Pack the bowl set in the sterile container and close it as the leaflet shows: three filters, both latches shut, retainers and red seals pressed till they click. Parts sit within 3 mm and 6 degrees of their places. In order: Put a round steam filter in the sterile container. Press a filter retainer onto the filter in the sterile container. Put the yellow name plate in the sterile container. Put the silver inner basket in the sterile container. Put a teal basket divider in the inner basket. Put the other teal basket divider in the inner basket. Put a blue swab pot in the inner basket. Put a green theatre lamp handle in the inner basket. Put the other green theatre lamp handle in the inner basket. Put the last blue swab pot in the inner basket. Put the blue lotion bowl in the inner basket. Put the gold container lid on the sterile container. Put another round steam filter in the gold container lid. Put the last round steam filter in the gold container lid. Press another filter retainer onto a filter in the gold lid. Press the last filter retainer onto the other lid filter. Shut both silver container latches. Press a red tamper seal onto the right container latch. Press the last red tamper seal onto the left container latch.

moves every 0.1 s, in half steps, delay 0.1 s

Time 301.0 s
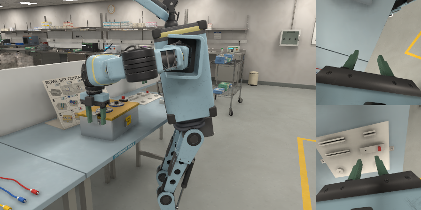C516 R471600750499600500544501590038e532525707 L437588478500600500593501464056e489520423

R513538530503502500500
R505524513
R502512506
hold
R500502500
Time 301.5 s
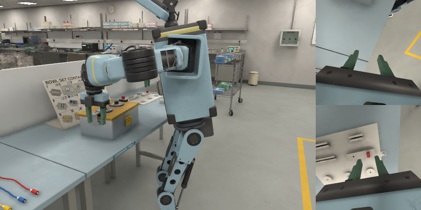C516 R475608759499600501545499589038e526525708 L437588478500600500593500464056e489520423

hold
hold
hold
R500518500497502500500
R500536497
R499546498
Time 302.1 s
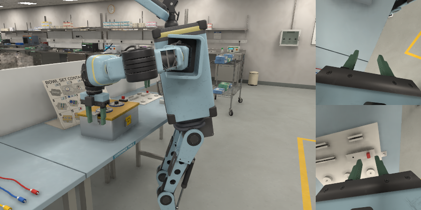C516 R475611759499600500545500589038e525525708 L437588478500600500593501464056e489520423

R500544500500502500500
R500534500
R502524499
R502514499
hold
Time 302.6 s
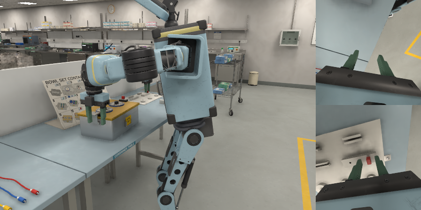C516 R475620758499600500546500589038e518526708 L437588479500600500593500464056e489520423

hold
R498500501500500500462
hold
R500500500
hold
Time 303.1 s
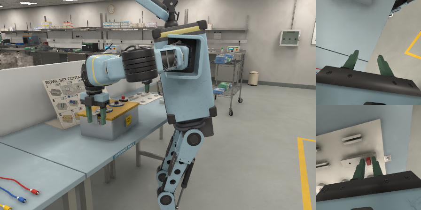C516 R475621759499600500546500589014e517526708 L437588479500600500593500464056e489520423

hold
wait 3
R499476498e514492502
R498452494e533486500 Le500494500
R495434474
R493430452499498498500
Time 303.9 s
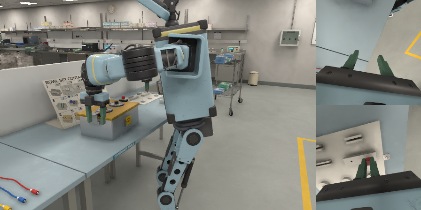C516 R474615758499600500546501589011e521524708 L436587479499600500593501464056e489519423

R482430428
R481446411500498500500
R478456400
R474462396499498498500e531494494
R475468393499498498500e522498496
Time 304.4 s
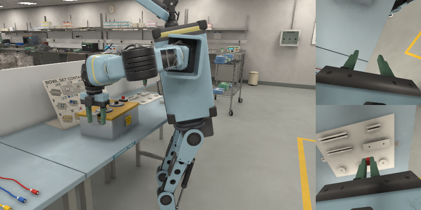C516 R470600739499600501545500589011e537520706 L437588479500600500593500464056e489520423

R475472393e513498497
R477476393e504498499
R476478392497498500500e496500501
R473478391
R473480391
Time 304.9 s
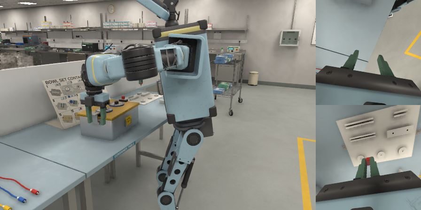C516 R464592710499600500544500590011e539520706 L437588478500600500593500464056e489519423

R473482391500498500500
R475484390
R476484392
R475484393
R475484393497498500500
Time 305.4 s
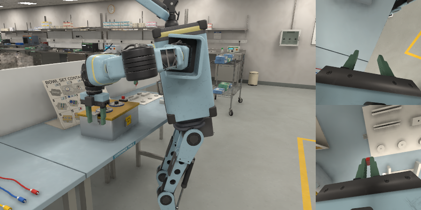C516 R457587681499600500543500590011e529519708 L437588478500600500593500464056e489519423

R476486392
R475488390
R473488391500498500500
R475488393e389502478
R475490393e383496467
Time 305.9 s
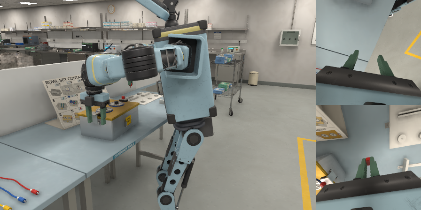C516 R450583649499600500541501591011e498522706 L437588479500600500593500464056e489519423

R473488391
R475492390
R475488390498498501500
R475492390
R475492390e402496420
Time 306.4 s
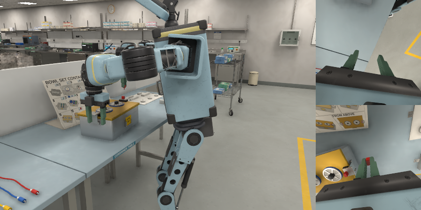C516 R444580623500600500541500591011e473521694 L437588479499600500593501464056e489519423

R473492391498498501500e411494412
R473492391e420494408
R476496392e428500404
R475494390e437500400
R475494393e445498398
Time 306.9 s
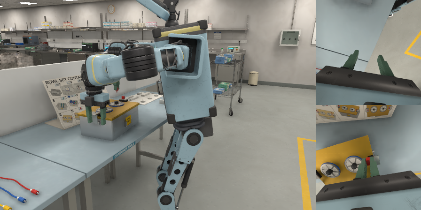C516 R437578593500600500540501592011e449520670 L437588478500600500593500464056e489519423

R475496393498498501500e455498398
R476498392e464500396
R475496390498498501500e473500394
R473500391e479502392
R475502393500498500500e486504394
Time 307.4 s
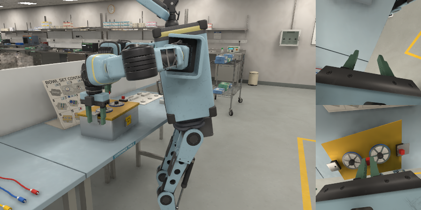C516 R430577564500600499539501592011e438520641 L437588479499600500593501464056e489519423

R475502393e495502392
R475504393498498501500e502502392
R475508397498498501500e511506397
R480514422498498501500e511510420
R486514450498498501500e511508449
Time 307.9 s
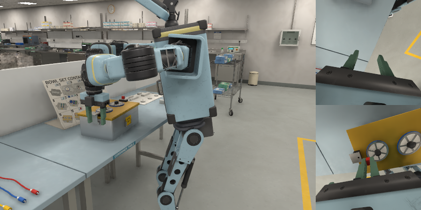C516 R424578535500600500537500593011e437521612 L437588478500600500593500464056e489519423

R492514476498498501500
R496506488
hold
hold
hold
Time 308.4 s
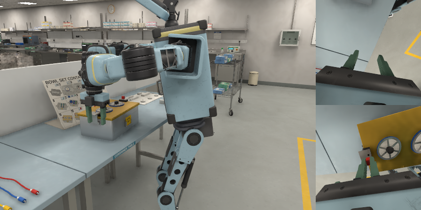C516 R422581528499600499536501593011e438523604 L437588479500600500593500464056e489519423

hold
hold
R500520497
R502540496502498499500
R503540498
R502528499
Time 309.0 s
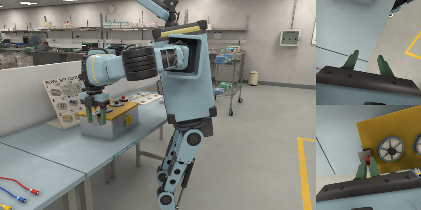C516 R422586527500600500535500594011e439525603 L437588478500600500593500464056e489519423

R500524500
R500522500
R500512500
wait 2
R500510500
R500516500
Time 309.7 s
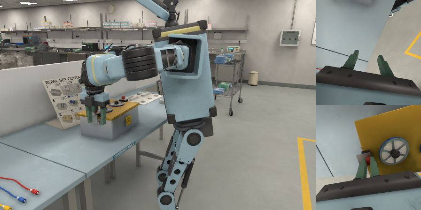C516 R422591527500600500535500594011e439528602 L437588479500600500593500464056e489519423

R500522500
R500528500
hold
R502526499500500500500
hold
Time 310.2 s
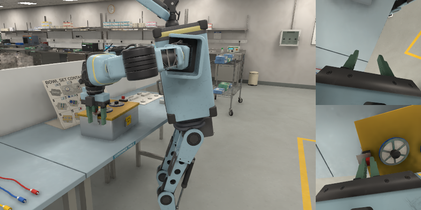C516 R422591527500600499535501593011e439529602 L437588479500600500593500464056e489519423

hold
R502518499
R502510499
R502502499
R502496499
R502494499
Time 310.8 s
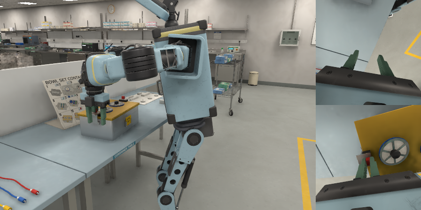C516 R422591527500600500535501594011e439529603 L437588479500600500593500464056e489520423

hold
hold
hold
R499496498500500500523
hold
R500496500
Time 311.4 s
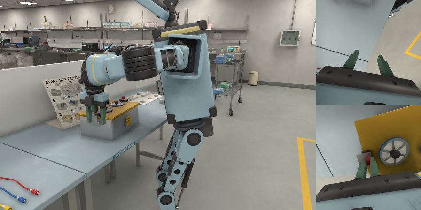C516 R422591527500600499535501594011e439529603 L437588478499600500593501464056e489519423

hold
hold
hold
hold
hold
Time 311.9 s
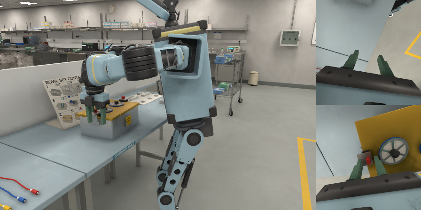C516 R422590527500600499535501594034e439528603 L437588478500600500593500464056e489519423

hold
hold
R500478500e498482501
R500452503e498468504
R500426510e495458514
R503414520e493454523
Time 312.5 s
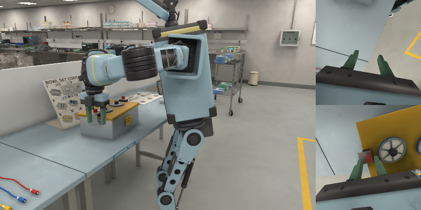C516 R422585527499600499535501594034e439525603 L437588478499600500593501464056e489519423

R509414541e489454544
R510422558e490458561
R510444558
R508466549
R507486528
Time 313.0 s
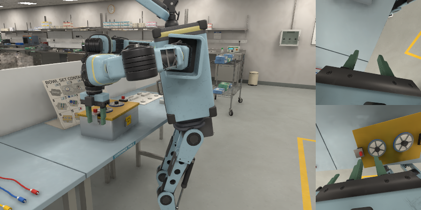C516 R424565538499600499535501594034e436514615 L437588479499600500593501464056e489519423

R502496509
R500500500
hold
hold
hold
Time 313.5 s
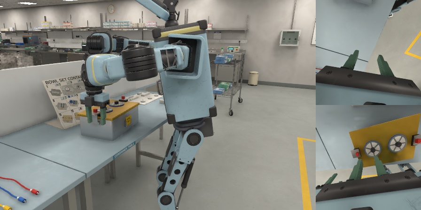C516 R425563542500600499535501594034e436513619 L437588478500600500593500464056e489519423

hold
hold
hold
hold
hold
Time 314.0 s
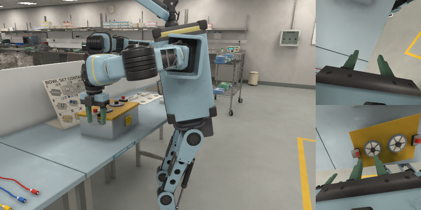C516 R425563542500600499535501594034e436513619 L437588478500600500593500464056e489519423

hold
hold
hold
hold
hold
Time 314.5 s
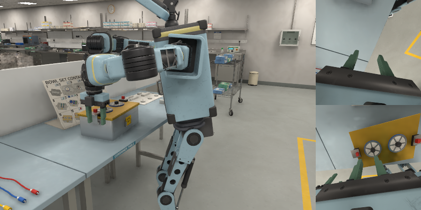C516 R425563542500600499535501594034e436513619 L437588478500600500593500464056e489519423

done
